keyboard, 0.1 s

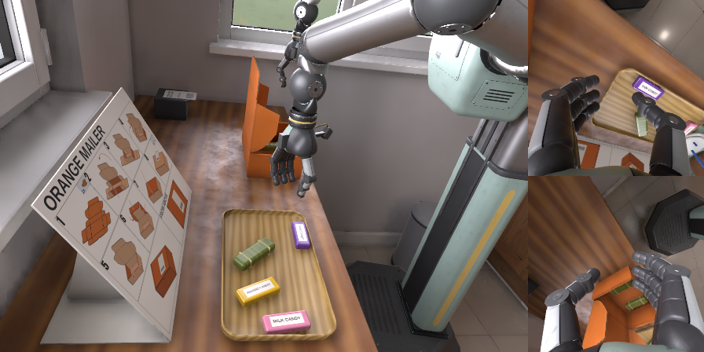R 144 360 1205, -1 100 1, 91 1 -42, 47, tips 0 -33 145, 23 32 147, 0 32 147, -23 32 146. L 122 444 707, 3 100 -6, 52 -7 -85, 48, tips 0 33 145, 23 -32 147, 0 -32 147, -23 -32 147. Base. Camera 1336, 6 52 85, 99 -12 0

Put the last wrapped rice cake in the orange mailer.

L> a10 f5 s25 q2
